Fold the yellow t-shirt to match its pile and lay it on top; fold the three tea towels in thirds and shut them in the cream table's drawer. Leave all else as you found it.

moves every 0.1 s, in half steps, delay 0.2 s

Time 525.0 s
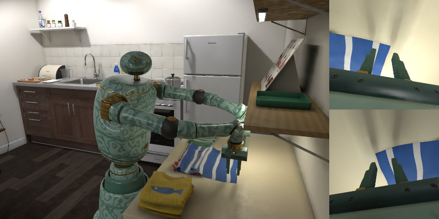C516 R575647495500600501407500536031e503588484 L600647562500600500593500464032e553583617

R442470526500500500495 L432472498499500503495
R442480526 L430482498
R443484528501500502496 L430484498501500502496
R443488528 L431488496
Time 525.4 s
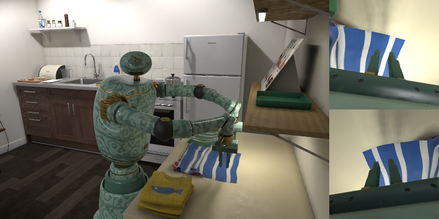C516 R564641501501600500407501536021e496585473 L587641562500600500593500464020e556577627

R444492527 L437492495
R453496523 L446496495
R465496519 L459496498
R481498511 L477498498498500501500
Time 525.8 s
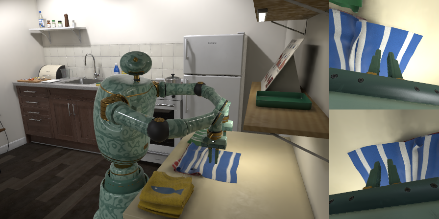C516 R554639506501600500407501536017e492583468 L575639562501600501593500464016e556575631

R493498504500500500497 L493498499498500501497
hold
hold
hold
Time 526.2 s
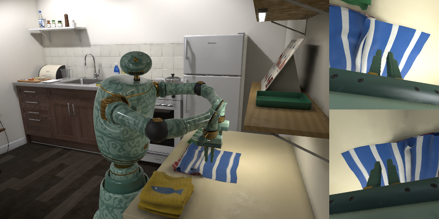C516 R551639508501600500407500536014e491583467 L571639561500600500593500464013e556574632

hold
R478500515 L473500504
R456504528 L447502506
R443506534 L433506508
R442510535 L433508508
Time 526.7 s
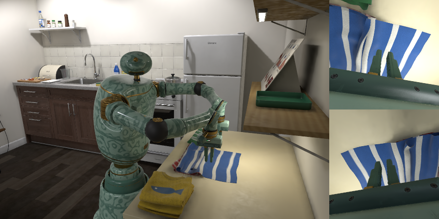C516 R548639510501600500407500536014e489583465 L568640562500600500593500464013e556574633

R442514535 L433514508
R443516534 L434516506
R447520533499500503500 L436520507
R451524528 L443524506
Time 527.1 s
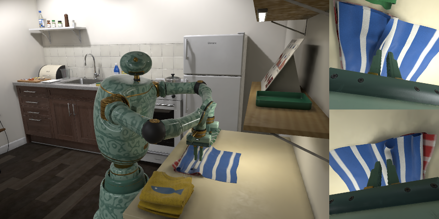C516 R536642517501600500407501535014e487583463 L554642564501600500593499464013e556574635

R461532521 L457532508
R473536513 L470534508
R491532504 L488530503
R505522497 L506524499
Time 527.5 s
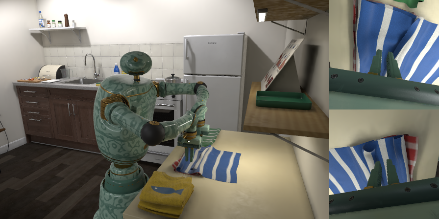C516 R527648522500600500407500536014e486587463 L543648565501600500593499464013e556577635

R517512494 L519514493
R524504490 L524504490
R529500490 L529498490
R531498490 L531498490
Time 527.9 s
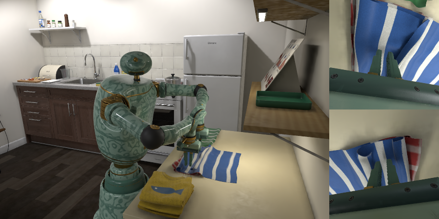C516 R529652522500600500407500536014e487589464 L545652564500600500593500465013e556580634

R531498490 L531498490
R531498490 L531498490
R531498490 L529498490
R530496488 L531498490
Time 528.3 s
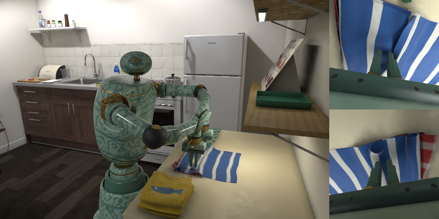C516 R536652519500600500407500535014e488589466 L552652562500600500593500464013e556580632

R530498488 L531498490
R531498490 L531500490
R531500490 L531500490
R531500490 L528500489
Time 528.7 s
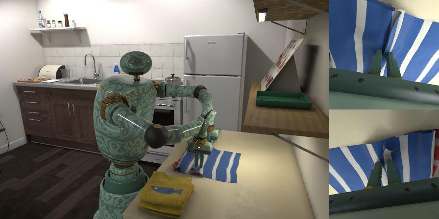C516 R541652517500600500407500536014e490589467 L557652560500600500593500464013e556581631

R531500490 L528500489
R531498490 L531498490
R531492490 L532492489
R534484488 L534484488
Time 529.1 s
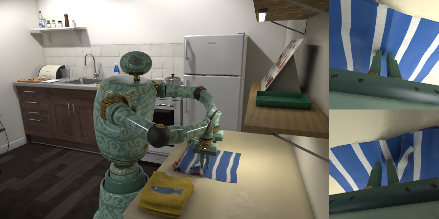C516 R549652514499600500407500536014e493590470 L565652557500600500593500464013e555582627

R539474485 L539472485
R539468485 L542466486
R526476489 L527476491
hold
